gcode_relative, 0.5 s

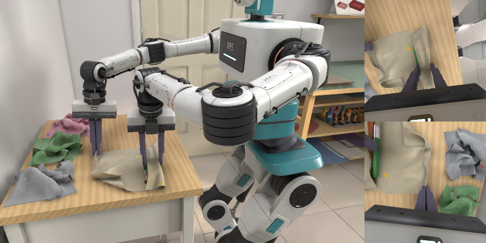R 584 -11 819, 8 11 -99, 100 -4 8, 2. L 411 99 829, 0 -10 -99, -100 8 -1, 37. Base. Camera 470 790 1270, -19 -89 -41, -98 21 0

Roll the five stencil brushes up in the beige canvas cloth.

T1 G91 G1 X0.0 Y0.0 Z0.0 A0.0 B0.0 C0.0 S5.0
T2 G91 G1 X5.1 Y-0.3 Z0.1 A0.0 B0.0 C0.0 S33.8
